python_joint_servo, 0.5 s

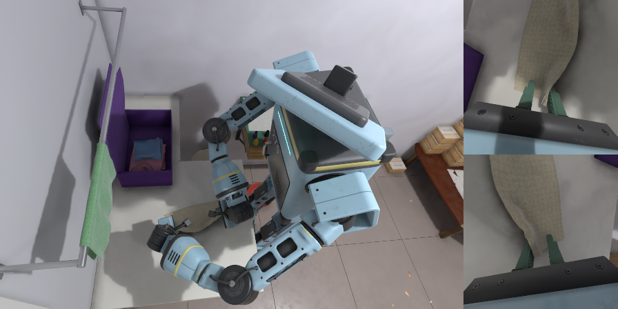R joints 73 -15 -115 85 -121 97 95, 267 63 28, 25 -36 -90, 22 -88 42, 24. L joints 69 29 -88 71 -80 61 -138, 457 113 27, -19 -46 -87, -22 88 -42, 24. Torso joints 512. Base. Camera 419 498 1139, -18 -54 -82, -98 12 13
right.servo_j([1.274, -0.259, -2.013, 1.487, -2.116, 1.689, 1.654])
right.gripper.move(0.024)
left.servo_j([1.210, 0.514, -1.540, 1.241, -1.395, 1.072, -2.407])
left.gripper.move(0.024)
torso.move(0.512)
base.move(0.000, 0.000, 0.000)

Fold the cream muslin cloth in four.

right.servo_j([1.267, -0.268, -2.004, 1.473, -2.121, 1.670, 1.649])
left.servo_j([1.217, 0.524, -1.551, 1.251, -1.406, 1.086, -2.390])
